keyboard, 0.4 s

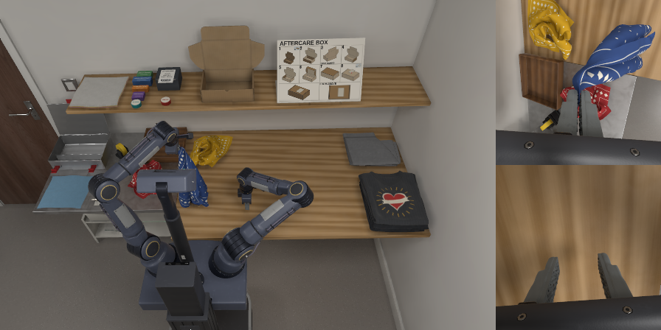R -51 1560 1097, 0 100 0, -2 0 -100, 44. L -360 1189 1157, 1 88 47, -2 47 -88, 2. Base. Camera 2449, -2 75 66, 100 3 0

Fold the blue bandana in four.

L> x1
